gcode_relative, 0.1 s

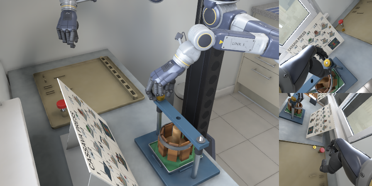R 574 -101 274, 0 0 -100, 52 85 0, 20, tips 16 23 106, 17 71 108, 6 43 74, -10 41 66, -21 39 60. L 428 309 212, 0 0 -100, -95 32 0, 37, tips 15 -20 124, 24 -72 125, 6 -72 125, -10 -41 66, -21 -39 59. Base. Camera 860 855 725, -43 -68 -59, -84 54 -1

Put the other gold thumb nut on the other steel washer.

T1 G91 G1 X0.0 Y0.0 Z0.0 A0.0 B0.0 C0.0 S20.0
T2 G91 G1 X-0.1 Y-0.7 Z6.4 A0.0 B0.0 C0.0 S36.1
M100 (base) 0.3 0.0 0.0
